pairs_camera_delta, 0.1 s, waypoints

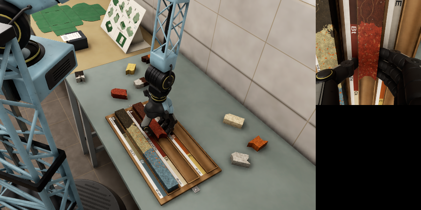R -3 102 1126, -4 73 68, 86 -33 40, 41, tips 0 -34 176, 30 31 178, 0 31 178, -30 31 178. Base. Camera 889, 4 -73 -69

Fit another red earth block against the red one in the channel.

position x=+0 y=-1 z=+0 rotation rx=+0.0 ry=-0.1 rz=+0.1 grip=+7 thumb thumb_x=+0 thumb_y=-4 thumb_z=+0 index index_x=+0 index_y=+5 index_z=+0 middle middle_x=+0 middle_y=+5 middle_z=+0 ring ring_x=+0 ring_y=+5 ring_z=+0
